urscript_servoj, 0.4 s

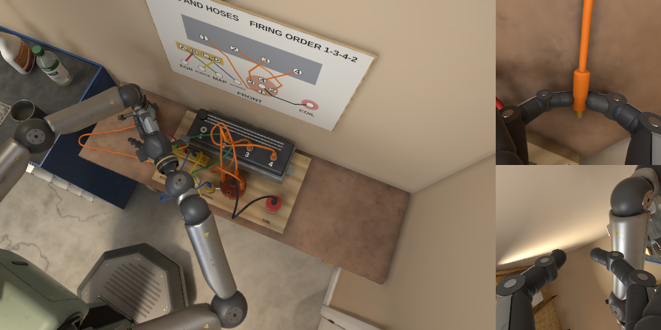R joints 65 42 -50 110 -27 1 -79, 623 34 418, 42 91 1, -32 16 -93, 27, tips 0 -23 145, 23 102 129, 0 21 146, -23 102 129. L joints 93 6 -130 38 -61 32 -2, 717 184 10, 4 -3 -100, 67 74 0, 9, tips 0 16 129, 23 -97 134, 0 -11 130, -23 -97 134. Torso joints 702. Base. Camera 435 -447 1309, 25 16 -96, 54 -84 0
servoj([1.1310, 0.7286, -0.8778, 1.9166, -0.4645, 0.0244, -1.3862]) # right
rq_move(201) # right
set_thumb([0.000, -0.023, 0.145]) # right
set_index([0.023, 0.102, 0.129]) # right
set_middle([0.000, 0.021, 0.146]) # right
set_ring([-0.023, 0.102, 0.129]) # right
servoj([1.6221, 0.1109, -2.2696, 0.6679, -1.0713, 0.5613, -0.0378]) # left
rq_move(237) # left
set_thumb([0.000, 0.016, 0.129]) # left
set_index([0.023, -0.097, 0.134]) # left
set_middle([0.000, -0.011, 0.130]) # left
set_ring([-0.023, -0.097, 0.134]) # left
set_torso([0.702])
set_base([0.000, 0.000, 0.0000])

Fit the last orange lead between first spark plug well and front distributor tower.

servoj([1.1313, 0.7281, -0.8780, 1.9184, -0.4646, 0.0222, -1.3858]) # right
set_thumb([0.000, -0.023, 0.144]) # right
set_middle([0.000, 0.022, 0.147]) # right
servoj([1.7336, 0.1915, -2.1951, 0.8166, -1.1402, 0.5113, -0.0213]) # left
rq_move(255) # left
set_thumb([0.000, 0.008, 0.124]) # left
set_index([0.023, -0.089, 0.140]) # left
set_middle([0.000, 0.002, 0.123]) # left
set_ring([-0.023, -0.087, 0.141]) # left
set_base([0.000, 0.000, 0.0002])
